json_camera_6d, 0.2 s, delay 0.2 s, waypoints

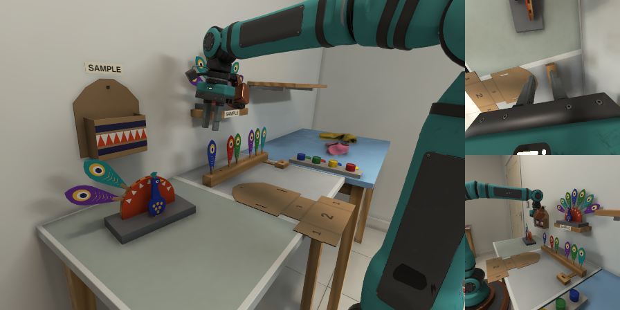R -66 -89 730, -16 96 25, -79 -27 55, 30. Camera 1150, 4 -96 -29
{"arm": {"position": [-0.066, -0.089, 0.730], "rotation": [-0.595, 0.108, -0.797, -0.788, -0.274, 0.551], "gripper": 0.030}}

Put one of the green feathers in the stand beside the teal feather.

{"arm": {"position": [0.007, -0.099, 0.821], "rotation": [-0.559, 0.015, -0.829, -0.796, -0.290, 0.531], "gripper": 0.030}}
